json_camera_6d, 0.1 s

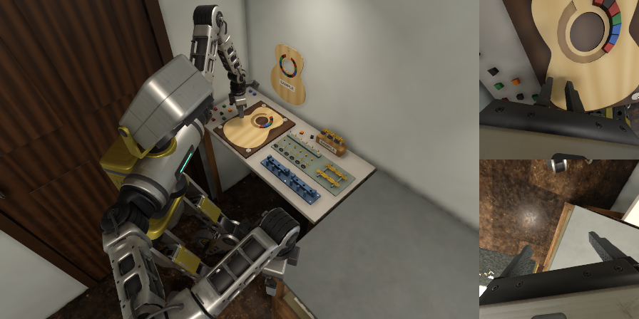R 94 267 723, 8 64 76, 31 -74 60, 110. L 6 -217 1370, 8 65 76, 19 73 -65, 25. Base. Camera 950, -8 -65 -76
{"right": {"position": [0.094, 0.267, 0.723], "rotation": [-0.946, -0.193, 0.259, 0.314, -0.739, 0.596], "gripper": 0.110}, "left": {"position": [0.006, -0.217, 1.370], "rotation": [0.979, -0.193, 0.060, 0.185, 0.735, -0.653], "gripper": 0.025}, "base": [0.000, 0.000, 0.000]}

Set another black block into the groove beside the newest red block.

{"right": {"position": [0.093, 0.267, 0.723], "rotation": [-0.946, -0.193, 0.259, 0.314, -0.739, 0.596], "gripper": 0.110}, "left": {"position": [-0.041, -0.236, 1.394], "rotation": [0.941, -0.297, 0.162, 0.330, 0.702, -0.631], "gripper": 0.025}, "base": [0.000, 0.000, 0.000]}
